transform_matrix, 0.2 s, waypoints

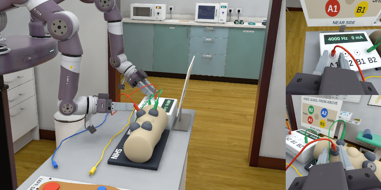R 511 -48 915, 89 45 -11, 46 -82 33, 31. L 545 252 881, 78 -22 -59, -29 -96 -3, 31. Base. Camera 781 -1132 1323, -19 93 -31, 98 20 2
right matrix: -0.057 0.461 0.885 0.511 0.345 -0.823 0.451 -0.048 0.937 0.331 -0.112 0.915; gripper: 0.031
left matrix: 0.558 -0.294 0.776 0.545 -0.194 -0.955 -0.223 0.252 0.807 -0.027 -0.590 0.881; gripper: 0.031
base: 0.000 0.000 0.000

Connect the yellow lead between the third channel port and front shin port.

right matrix: 0.042 0.523 0.851 0.497 0.423 -0.781 0.459 -0.059 0.905 0.341 -0.254 0.917
left matrix: 0.602 -0.367 0.709 0.537 -0.307 -0.926 -0.219 0.254 0.737 -0.086 -0.671 0.888
